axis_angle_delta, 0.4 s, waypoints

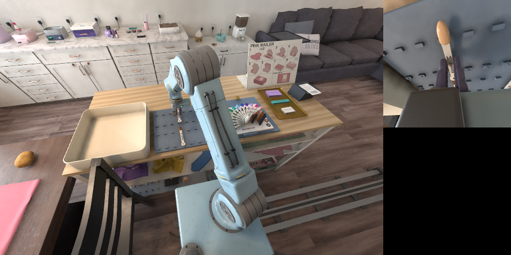R 578 140 47, -1 1 -100, -1 -100 -1, 11. Camera 14 170 608, 61 -13 -78, -20 -98 0

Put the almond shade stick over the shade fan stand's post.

position: -4.2 -14.4 5.3; rotation: -0.01 0.01 -1.00 26.3; gripper: 0.0
